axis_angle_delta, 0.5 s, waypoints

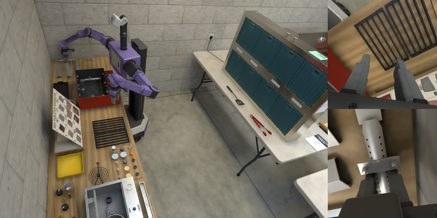R 433 -680 19, 0 -1 -100, -26 -97 0, 23. L 340 459 316, 0 0 -100, 82 57 0, 40. Base. Camera 798 1571 1444, -47 -54 -70, -83 54 14

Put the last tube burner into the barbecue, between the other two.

right position: -0.5 2.5 10.8; rotation: 0.64 0.75 0.18 0.1; gripper: 1.0
left position: -0.1 0.1 0.0
base: 0.0 0.0 0.0
